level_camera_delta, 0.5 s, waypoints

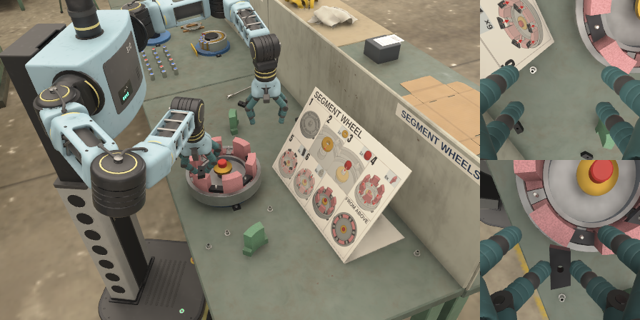R -161 749 859, 0 97 25, 100 -1 5, 63, tips 19 -40 131, 19 40 131, -19 16 133, -19 -16 132. L 31 714 1021, 0 100 0, -100 0 3, 69, tips 19 42 131, 19 -43 131, -19 -42 131, -19 43 131. Base. Camera 919, -5 65 76, 100 7 0

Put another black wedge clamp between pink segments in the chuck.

R454523572501467500501t500500500i500500500m500491497r500507498 L500500501500500500499t500500500i500501500m500500500r500501499 B500500500
